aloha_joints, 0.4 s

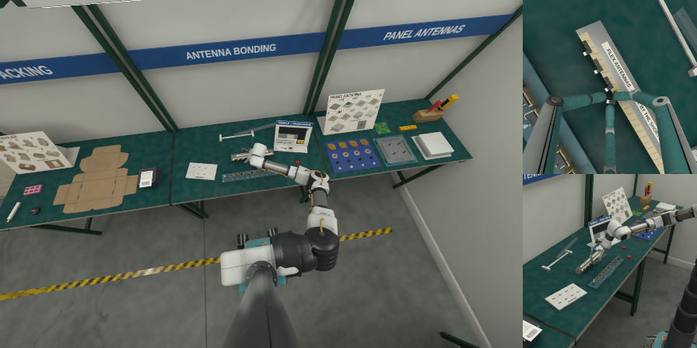R joints 54 26 -78 88 44 -64 122, 678 -27 36, 36 20 -91, 52 -85 2, 15, tips 0 -14 199, 13 7 199, -12 7 199. Torso joints 457. Base. Camera 39 -16 1160, 41 -6 -91, -16 -99 0
[0.941, 0.455, -1.355, 1.540, 0.764, -1.118, 2.134, 0.09, 0.000, -0.014, 0.199, 0.013, 0.007, 0.199, -0.012, 0.007, 0.199, 0.457, 0.000, 0.000, 0.000]

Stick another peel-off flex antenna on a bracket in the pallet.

[0.941, 0.455, -1.355, 1.540, 0.765, -1.120, 2.134, 0.08, 0.000, -0.014, 0.199, 0.011, 0.006, 0.199, -0.012, 0.007, 0.199, 0.457, 0.000, 0.000, 0.000]
